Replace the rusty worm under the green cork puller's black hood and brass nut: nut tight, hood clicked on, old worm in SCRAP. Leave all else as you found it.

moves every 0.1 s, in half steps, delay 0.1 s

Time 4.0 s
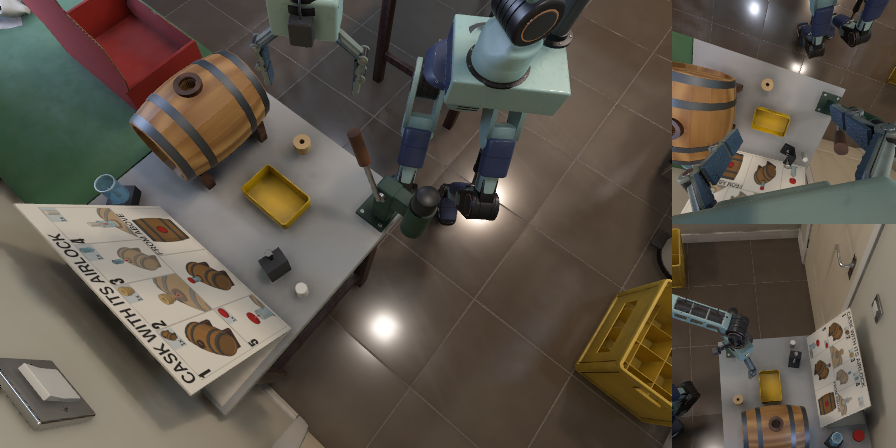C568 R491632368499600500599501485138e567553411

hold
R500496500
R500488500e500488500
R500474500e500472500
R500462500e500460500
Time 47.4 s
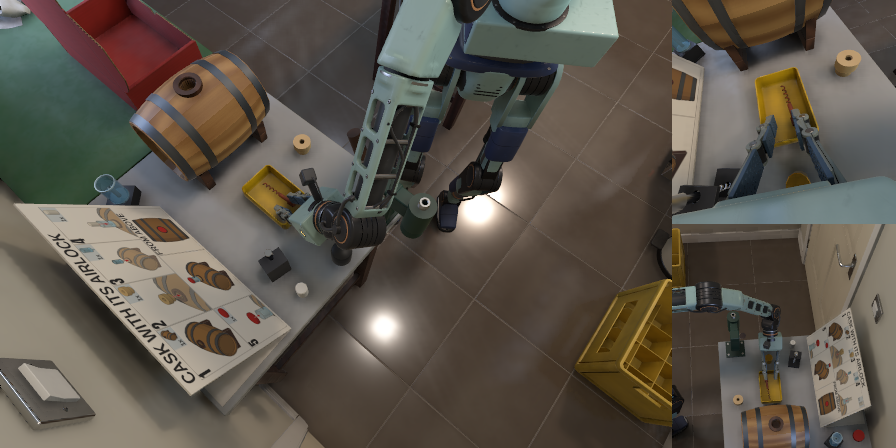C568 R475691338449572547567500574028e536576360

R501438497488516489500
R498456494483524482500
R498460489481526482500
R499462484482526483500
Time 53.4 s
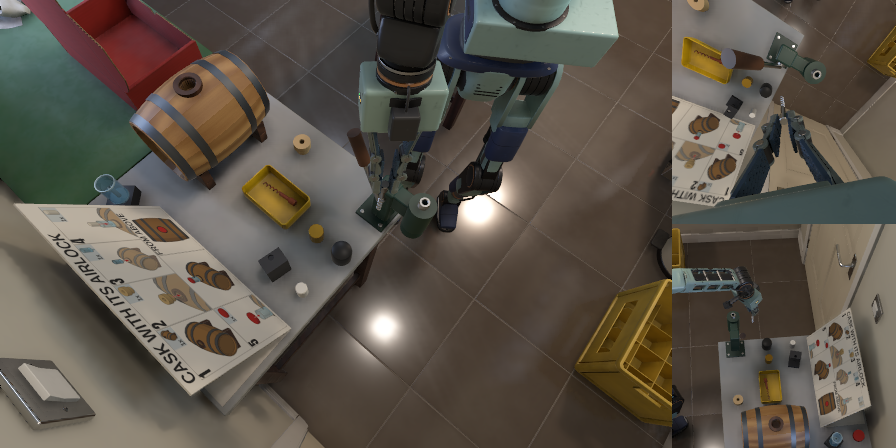C568 R525630322500598479600501504013e554520409

R591502526502494499500
R571512520502494499500
R549520513501494497500
R525518505501496497500
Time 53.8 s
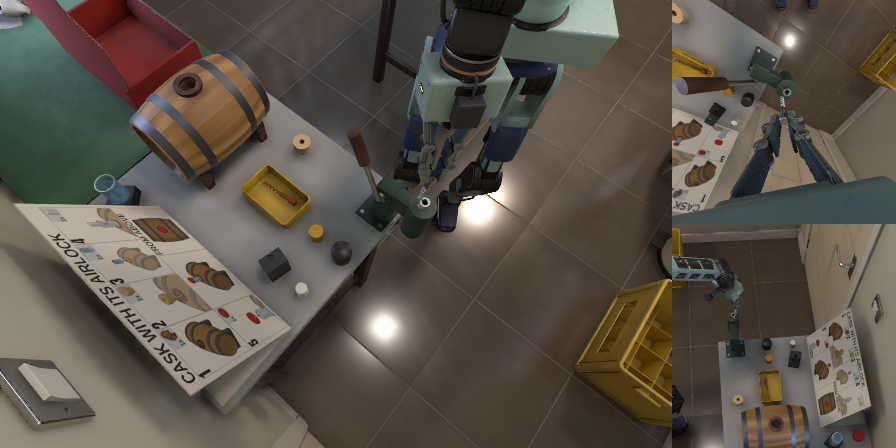C568 R541632326501598480600501507013e563516411

R508510502
hold
hold
hold
R500502500
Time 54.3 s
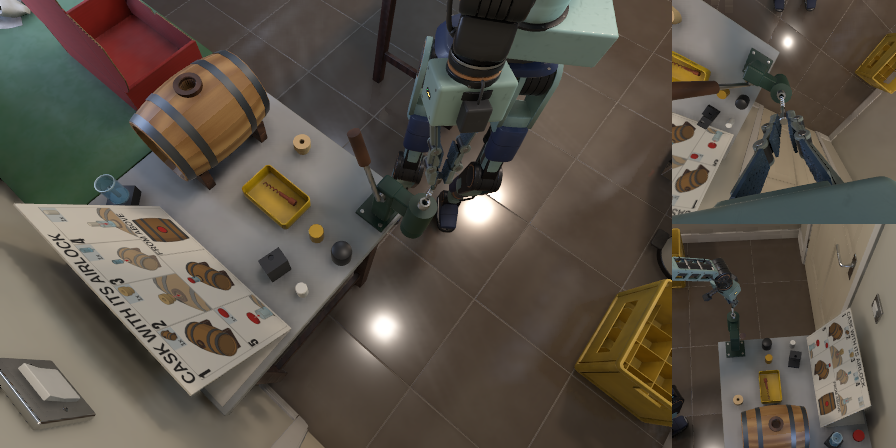C568 R543634326502598480600500509013e563516410

R499506498
R499510498
R499510498
R500510500
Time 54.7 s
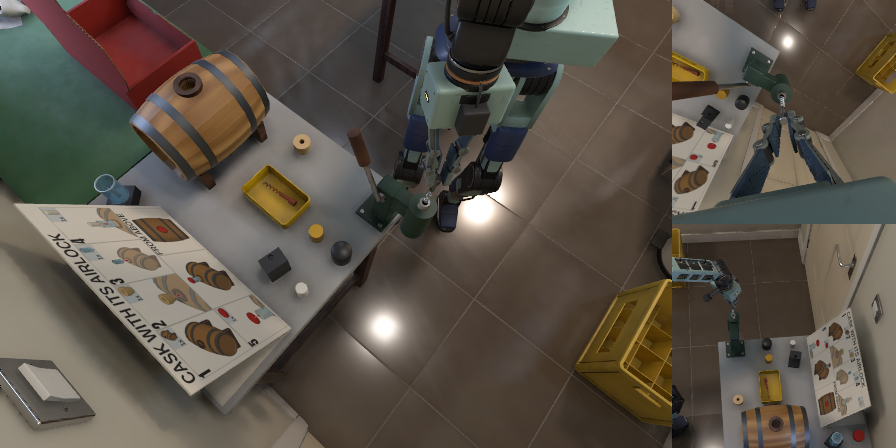C568 R543635326502598480600500509013e562516410

R501510502
R500508500
R500504500
hold
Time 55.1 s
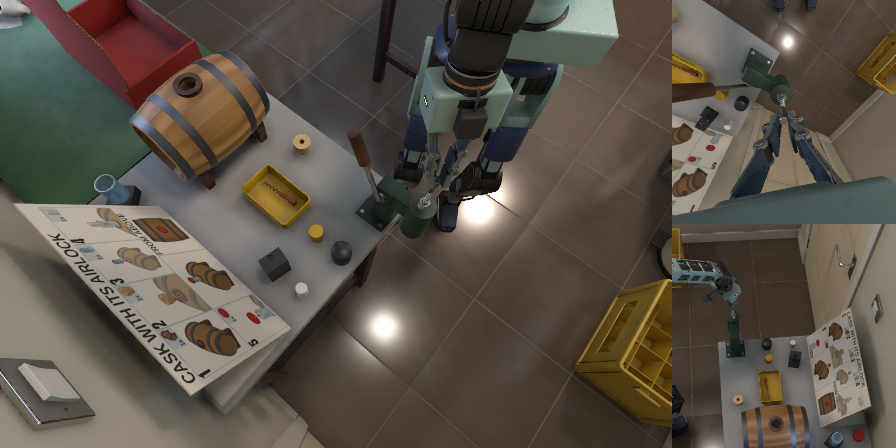C568 R543637326502598480600500509013e561517409

hold
hold
R499526498
R499552498
R500566500
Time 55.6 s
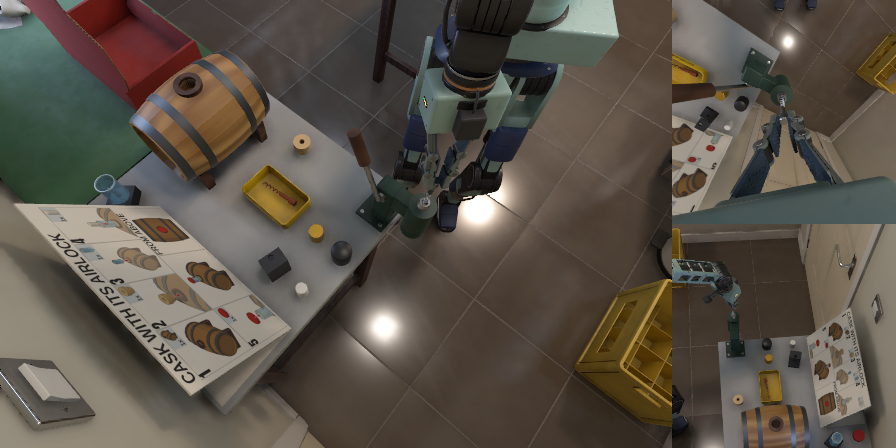C568 R543639326502598480600500509013e559518408

R500568500
R500558500
R500542500e480518480
R500522500
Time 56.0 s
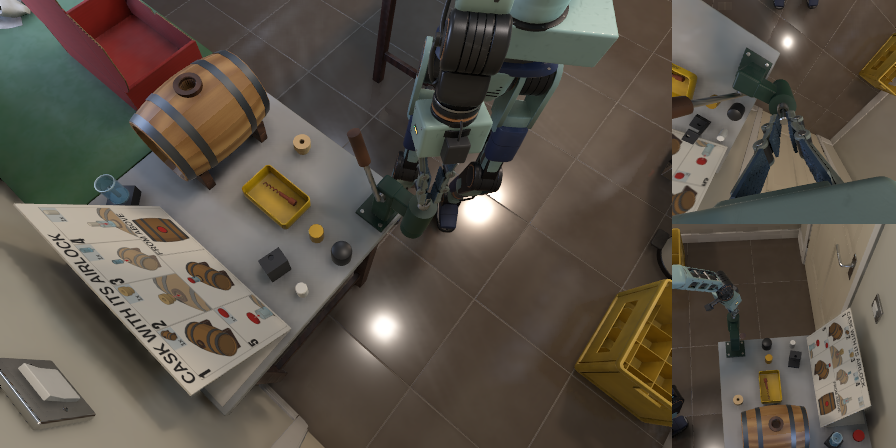C568 R543653326502598480600500509013e553523401

hold
hold
R499500498
hold
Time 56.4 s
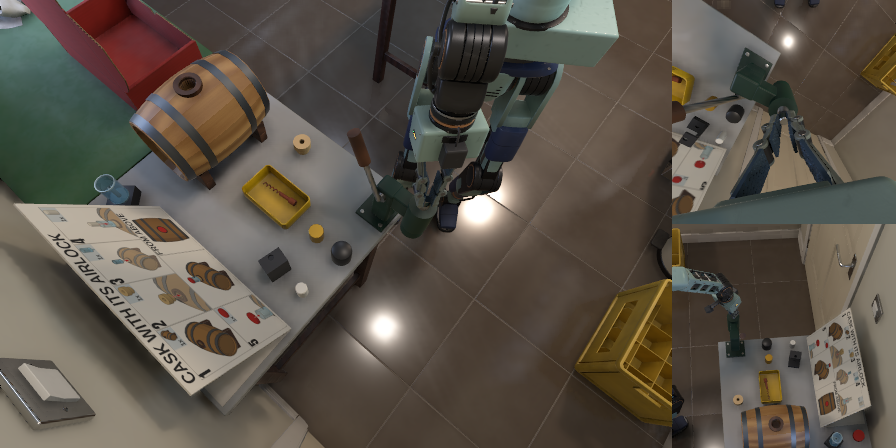C568 R543656326502598480600500509013e552524400

hold
hold
R500500500
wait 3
R500500500500500500519
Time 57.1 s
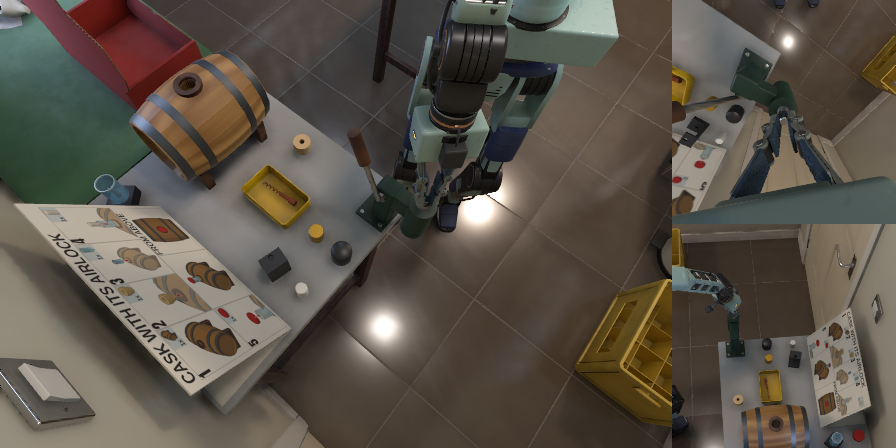C568 R543656326502598480600500509013e552524400

hold
hold
hold
R500496500
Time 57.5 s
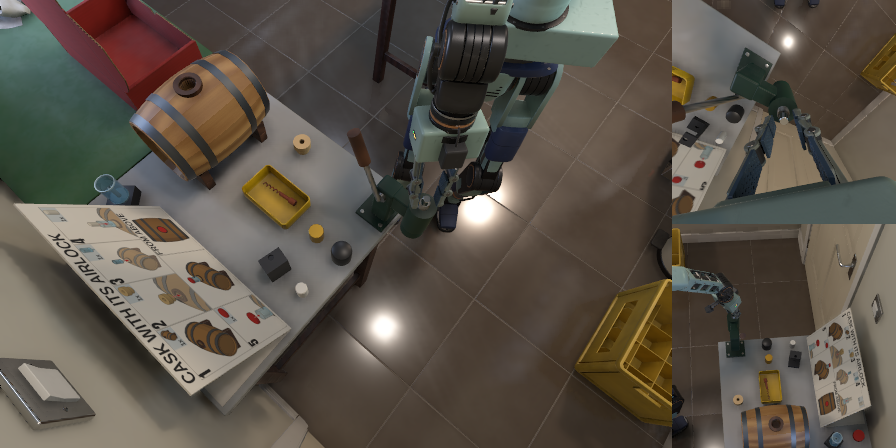C568 R543656326502598480600500509032e552524400

R500482500
R495464496500496500522
R477446487503482501500
R453444476506470501500
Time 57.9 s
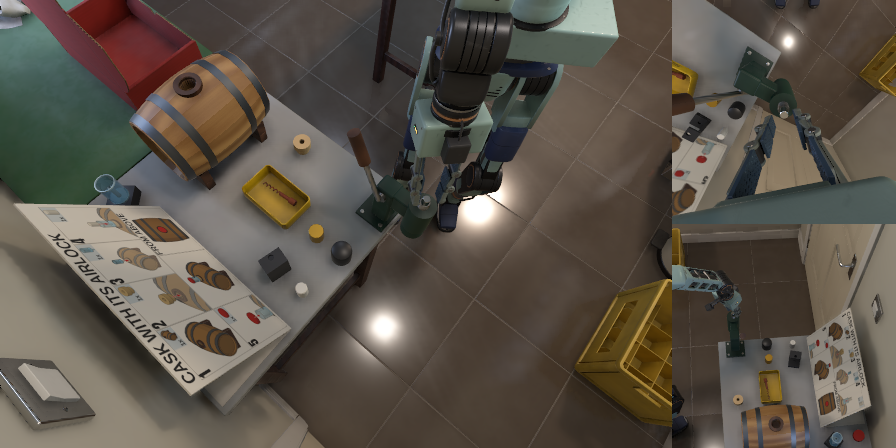C568 R542650325502598481599500512037e553522402

R427464466507464500500
R409486464507464500500
R400506472506464501500
R401518484505464504500
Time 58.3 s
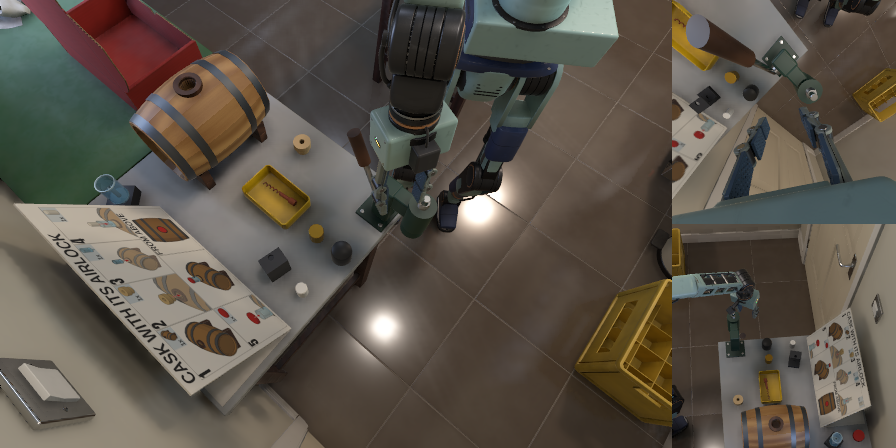C568 R525643319506599487593499537054e544529403

R404528496505464504500e439564488
R408540506503464505500
R413556514503464505500
R426568518504466507500
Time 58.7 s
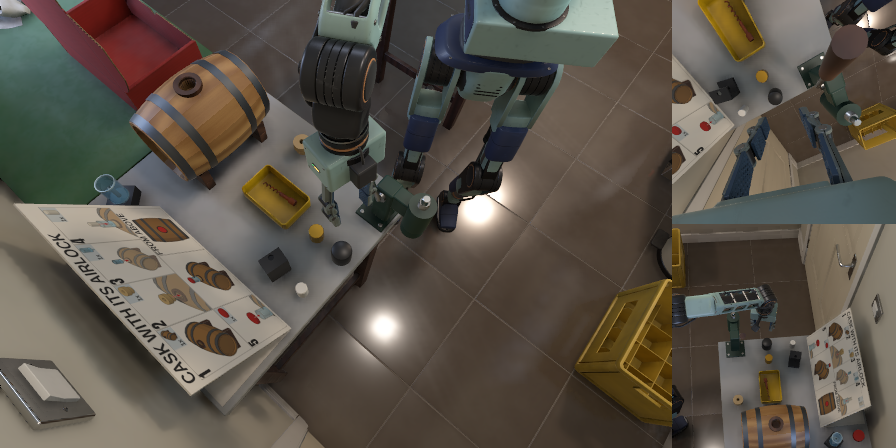C568 R502653320507600493577499564054e527546399

R441580520504466507500
R454588518503464508500
R467594515503464508500
R479592509503466508500e477556487
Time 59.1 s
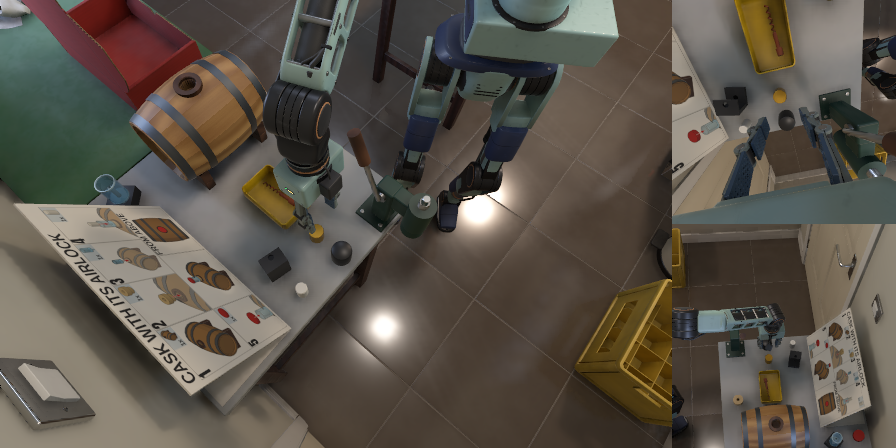C568 R492669323504600498560499580054e522556397

R489584505502464506500
R494564502502468506500
R497532499501482504500
R502510499499494503500
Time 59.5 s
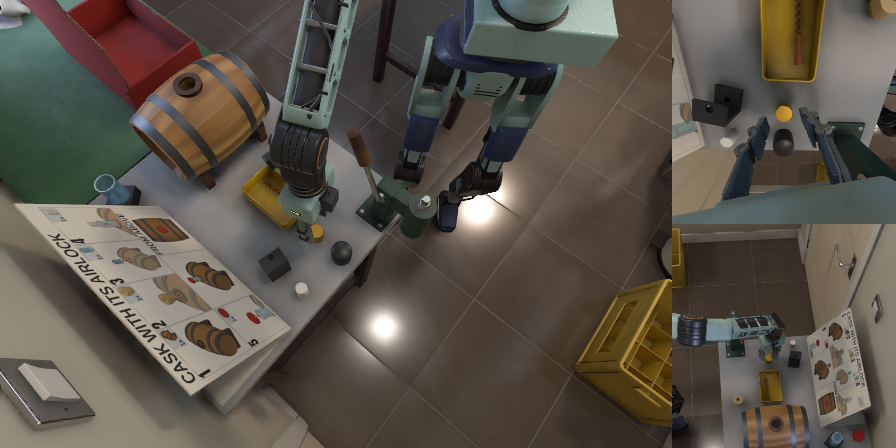C568 R490685324501600500539499592054e518567394

hold
R500498500
hold
hold
R500518500
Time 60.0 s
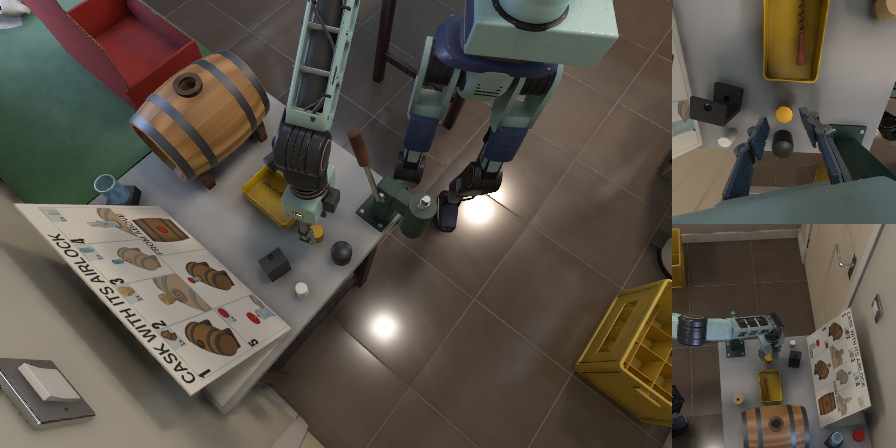C568 R490685324500600500538500592054e518568393

R502544499
R502552499
R500538500
R500520500
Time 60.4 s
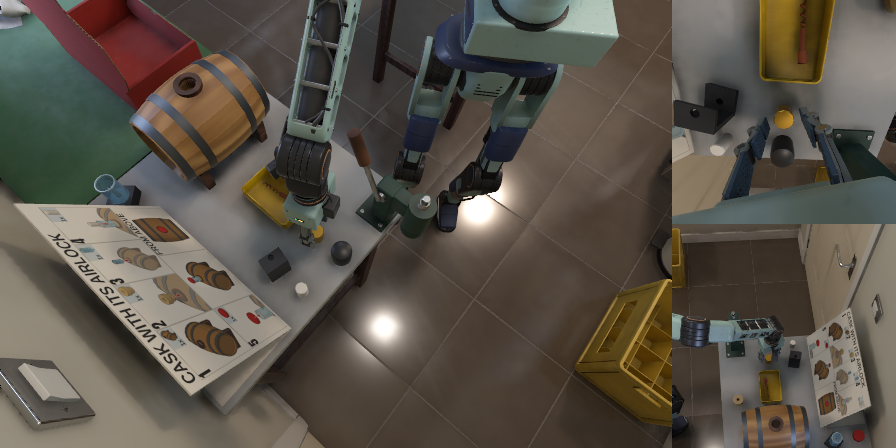C568 R490693324501600500538500592054e517572391

hold
R500502500
R500500500500500500468
hold
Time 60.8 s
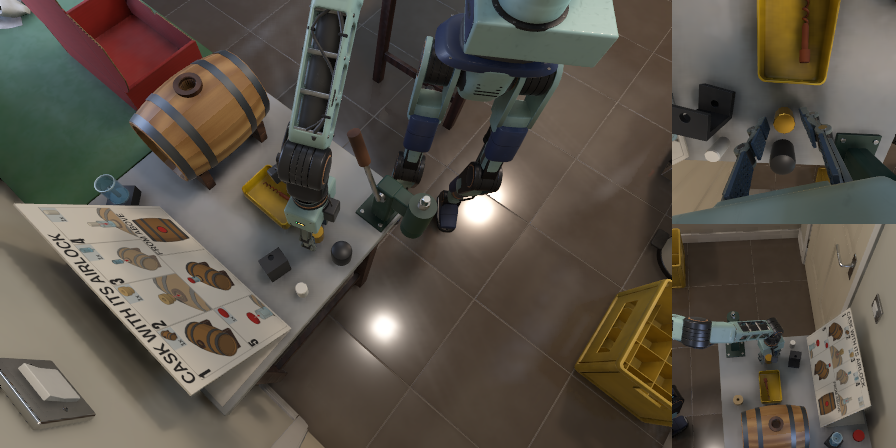C568 R490695324500600500538500592054e516574391

hold
hold
hold
hold
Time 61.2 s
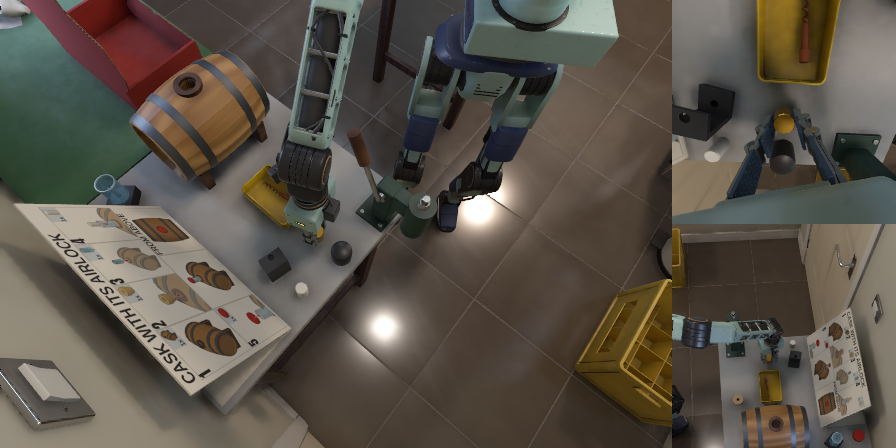C568 R490695324500600500538500592032e516574391

hold
hold
R500482500
R500458500
R506430498506492501500
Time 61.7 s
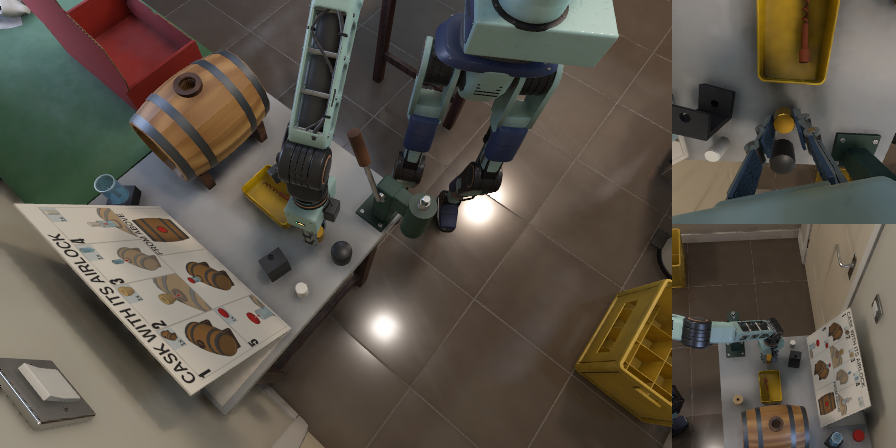C568 R490694324500600500538500592032e517573391

R517412493512482499500e517460493
R534408482513476498500e522462486
R549414477513474498500
R566424476511474498500
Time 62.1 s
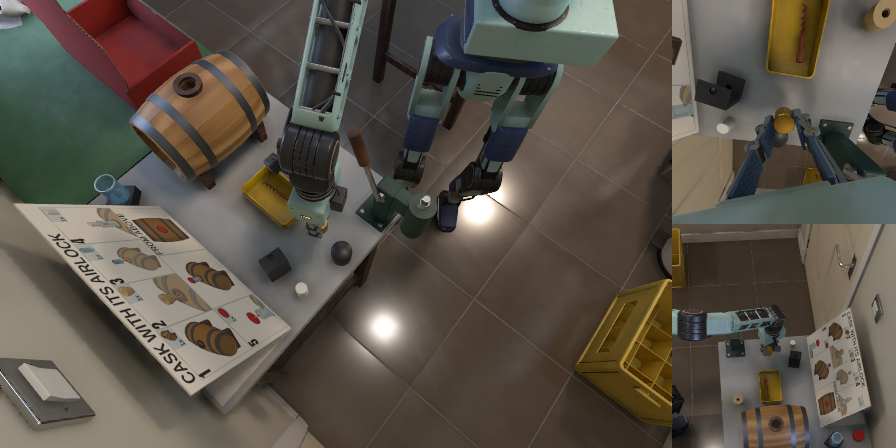C568 R494677322500600506528494596032e520564391

R574430475507472496500
R580434483504468495500
R581436492502468496500
R580438502499466496500e522454519
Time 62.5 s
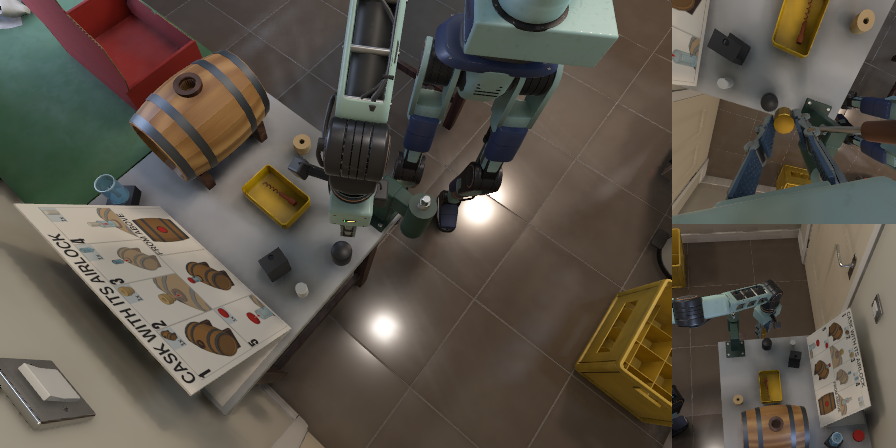C568 R509661317500599511506489599032e527554388

R579440510497466495500e519456528
R574446518497466495500
R572454522495466496500
R571464527494466494500
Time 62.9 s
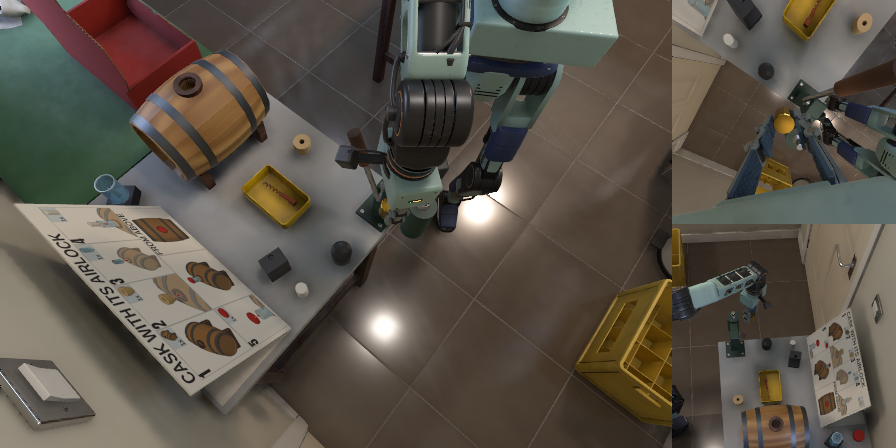C568 R527648319499600509481491598032e532543393

R565480529492466496500
R550508525491466497500
R534534518491468497500
R517548508495480496500e479518504
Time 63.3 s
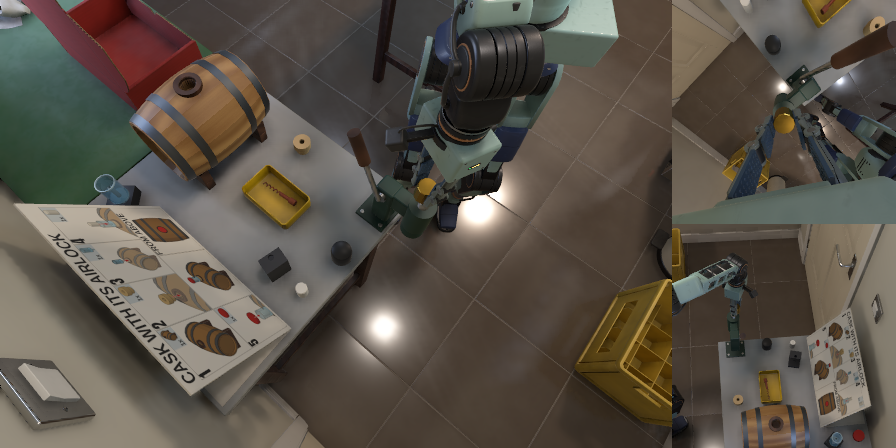C568 R541644325499600503456497590032e536535402

R507550503e479524490
R502542499500500500500e486520486
R500528500
R498514501
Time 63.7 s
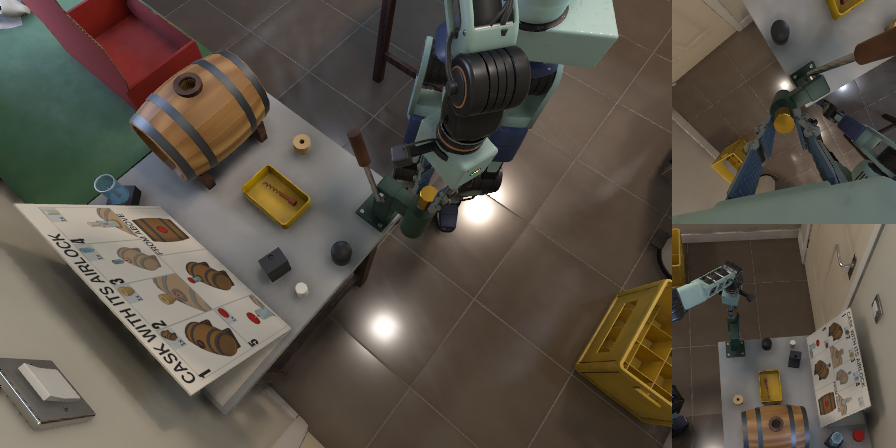C568 R543655326500600501448500585032e532540400

hold
hold
R500502500500546500500
R500502500500592500500
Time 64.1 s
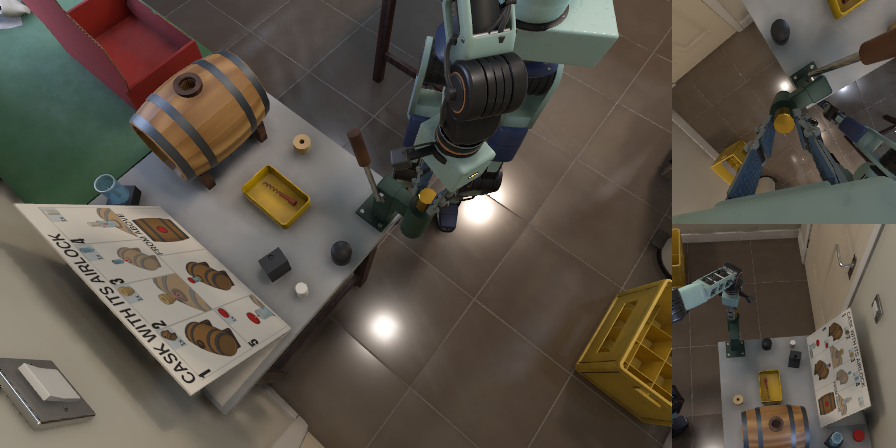C568 R543656326500600500448500585032e532540400

R500502500500608500500
R500502500501610502500e535474484
R500502500501610502500
R500502500500608500500
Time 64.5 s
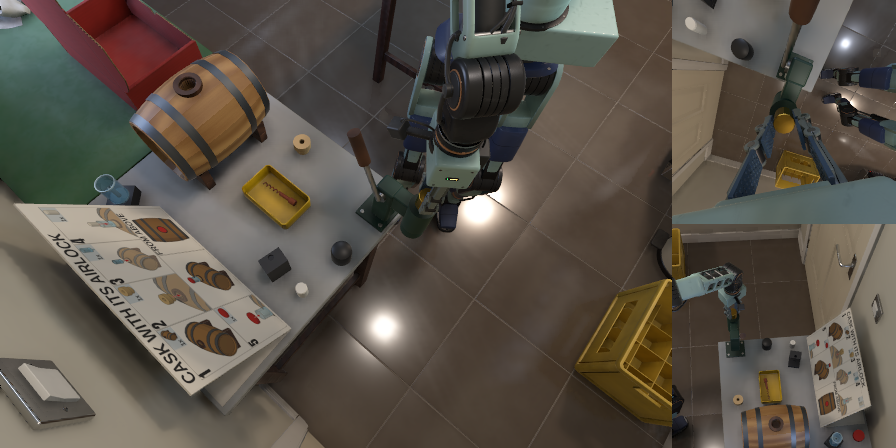C568 R543656326500600500519500598032e539534397

R500502500501608502500
R500502500501610502500
R500502500501610502500e531484482
R500502500502610499500
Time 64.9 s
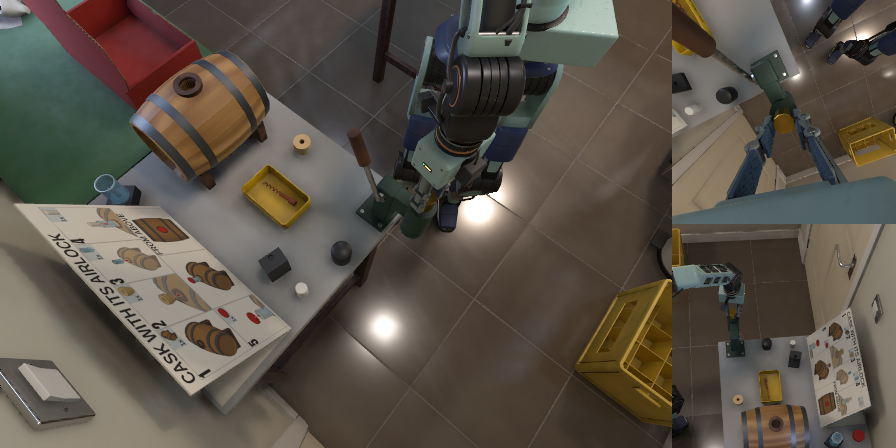C568 R543656326500600500585500553032e548529393

R500502500500608500500
R500502500501610502500
R500502500502608499500
R500502500500608500500
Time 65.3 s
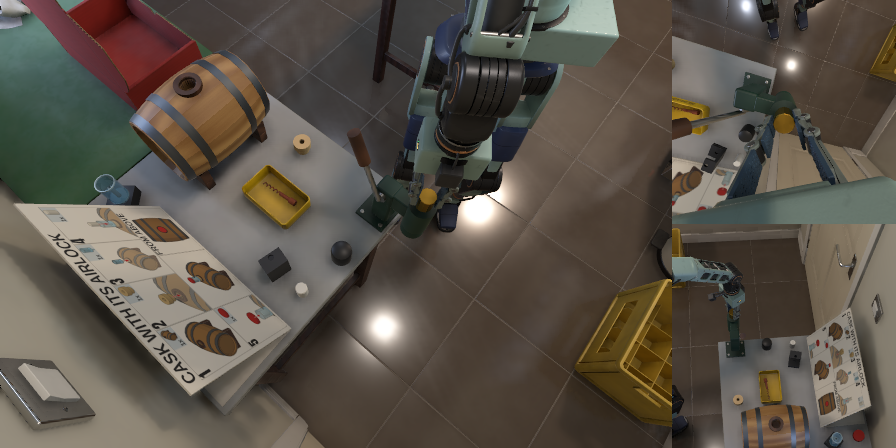C568 R543656326500600500596500474032e555526390

R500502500501608502500
R500502500503608501500e525496483
R500502500503608501500
R500502500501608502500
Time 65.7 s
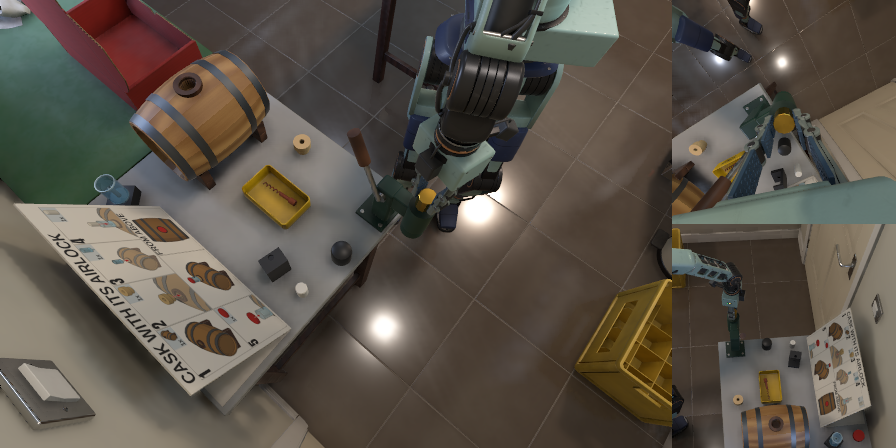C568 R543656326500600500547500412032e561524386

R500502500501608502500
R500502500503610501500
R500502500503608501500
R500502500503608501500e522500486
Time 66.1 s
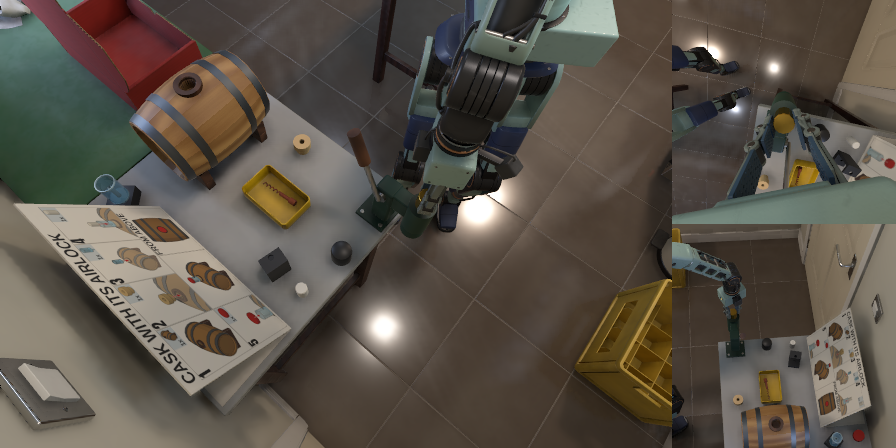C568 R543656326500600499458500409032e569523382

R500502500502610499500
R500502500502610499500
R500502500502608499500
R500502500503610501500
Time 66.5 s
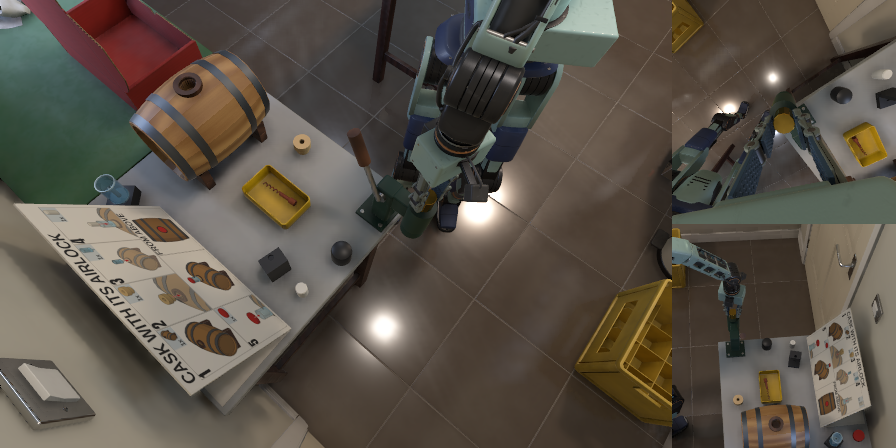C568 R543656326500600500405500468032e574523379

R500502500503608501500
R500502500502600499500e537506476
R500502500500562500500
hold
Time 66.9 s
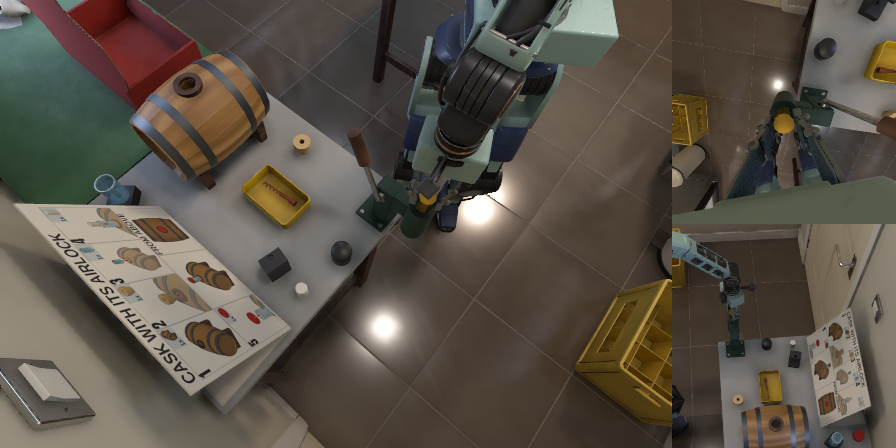C568 R543656326500600500409500542032e581523375

R499502498500504500500
hold
hold
R500500500500500500500
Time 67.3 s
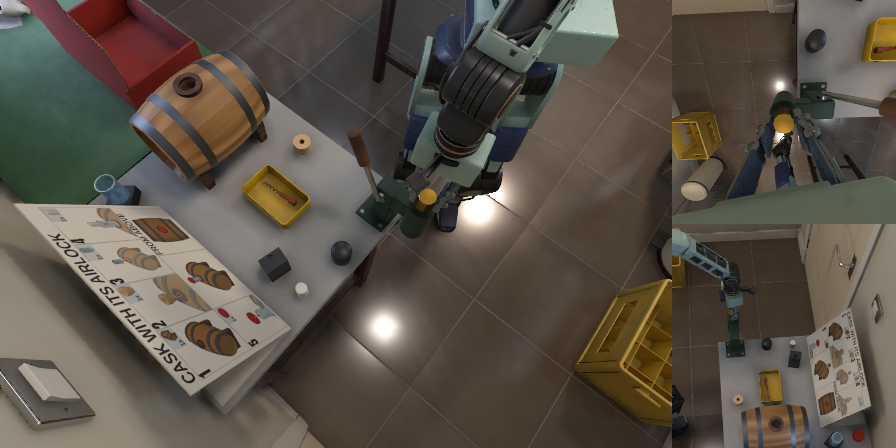C568 R543656326500600500411500547032e581524375

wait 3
R500500500500498500514
R500502500500488500500e506502494
R500502500500452500500
R502500499500414500500
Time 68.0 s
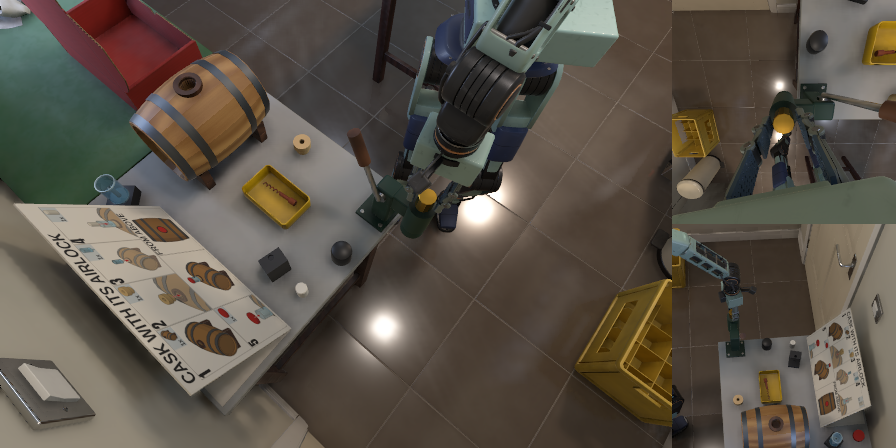C568 R543656326500600500405500532046e581524374

R497498499500398500500
R498500501500394500500
R500500500500394500500
R500500500499394498500
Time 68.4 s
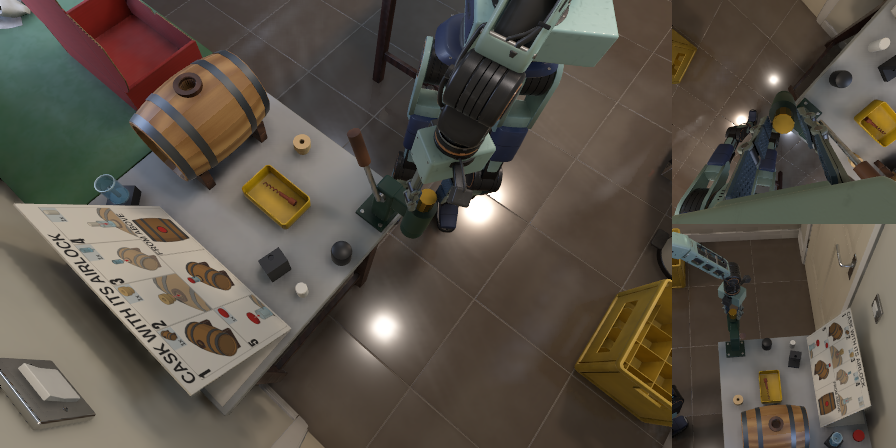C568 R543656326500600501407500464046e578523376

R500500500499396498500
R500500500498396501500
R502500499498394501500
R500500500500394500500
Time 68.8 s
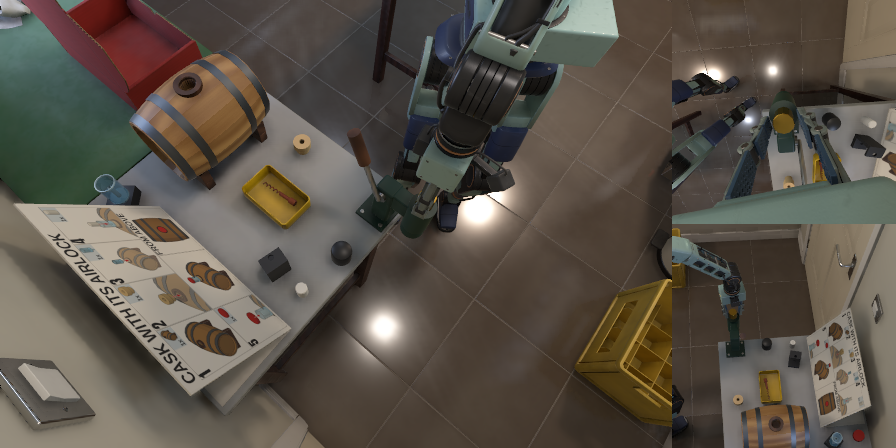C568 R543656326499600500459500409046e573523379

R498500501500394500500e468504517
R500500500499394498500
R501500502499396498500
R500500500500394500500
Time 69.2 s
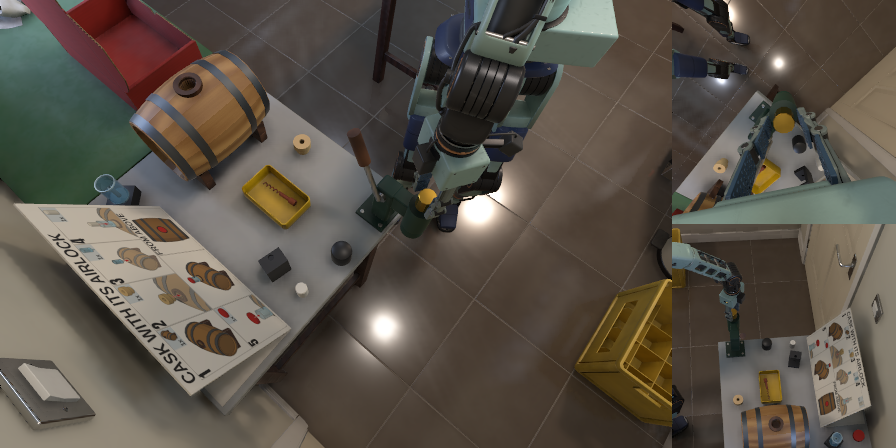C568 R543656326500600499547500412046e566523384

R500500500500396500500
R500500500500394500500
R500500500500396500500
R500500500500396500500e465510516
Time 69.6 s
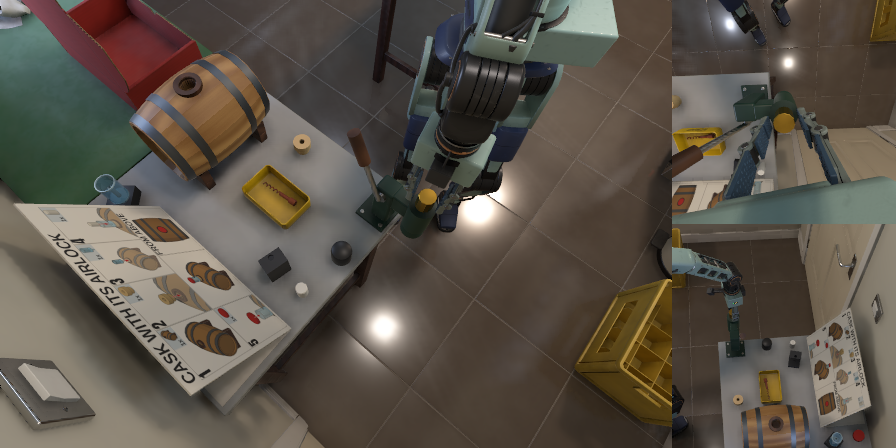C568 R543656326500600500593500463046e562524386

R500500500500396500500
R500500500499396498500
R502502499499394498500
R500502500500396500500
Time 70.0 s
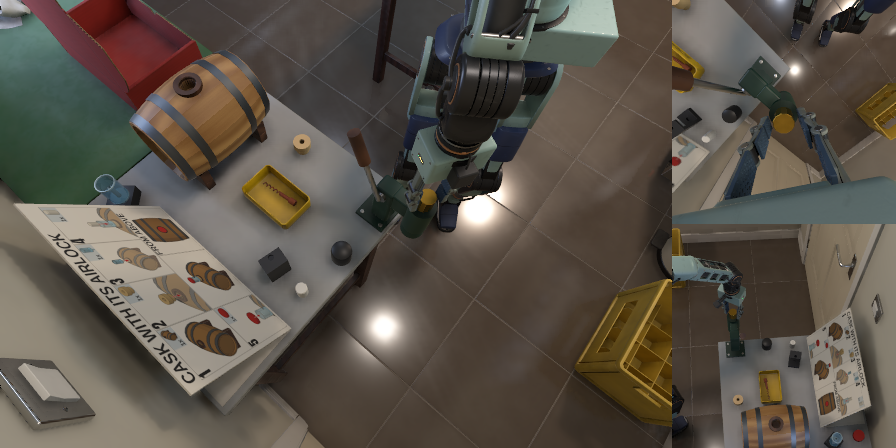C568 R543656326500600500592500539046e555526389

R500500500500394500500
R500500500500394500500
R498500501500396500500e462520518
R500500500500396500500
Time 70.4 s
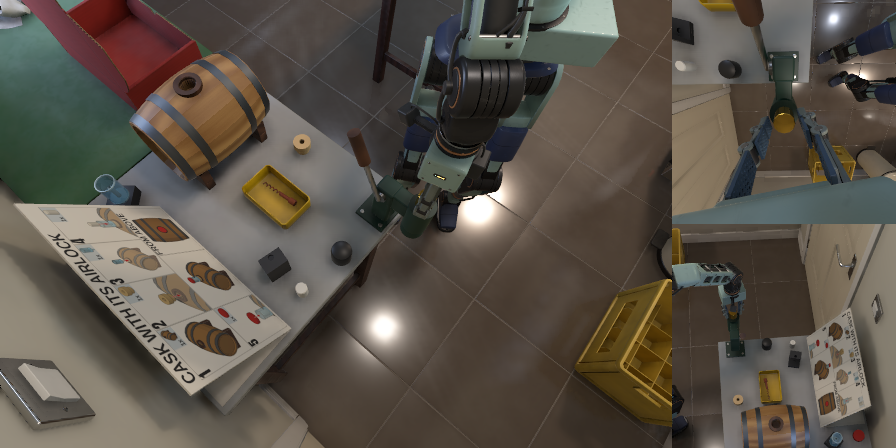C568 R543656326500600500536500593046e548529392

R500500500500394500500
R500500500499394498500
R500500500499396498500
R500500500500394500500
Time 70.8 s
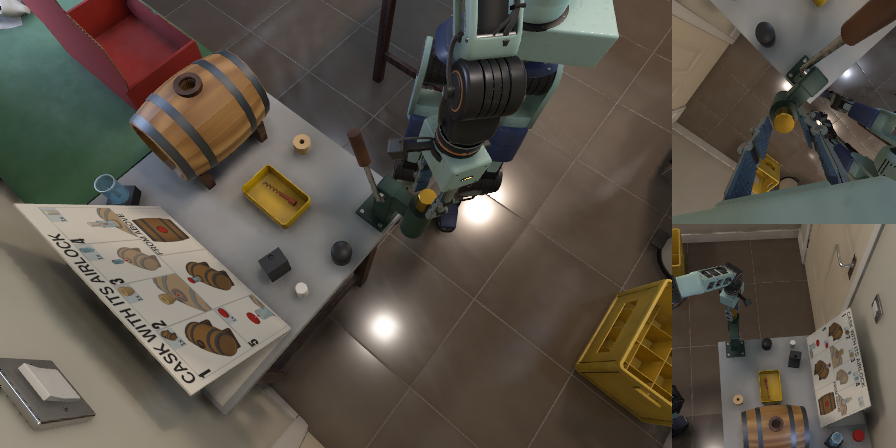C568 R543656326500600500458500591046e540534396

R500500500500396500500e462532515
R500502500500394500500e452542522
R500502500500396500500
R500500500500400500460
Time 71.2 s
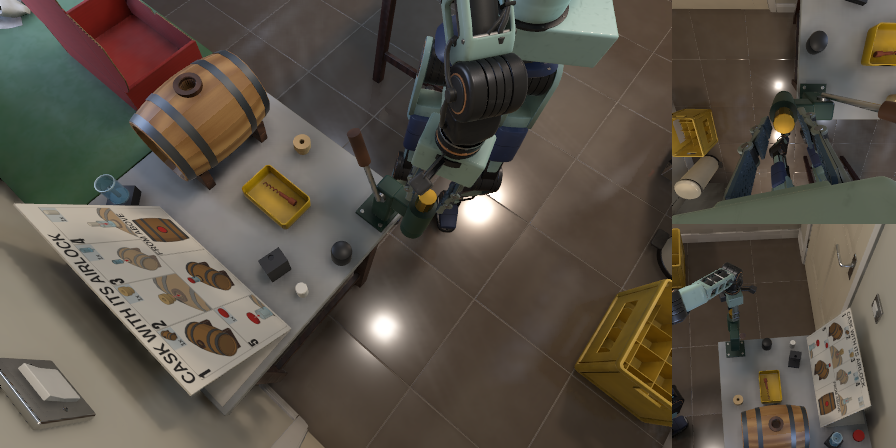C568 R543656326500600500406500534046e532541400

R502500499500436500460
R500500500500474500460
R501500502500494500463
hold
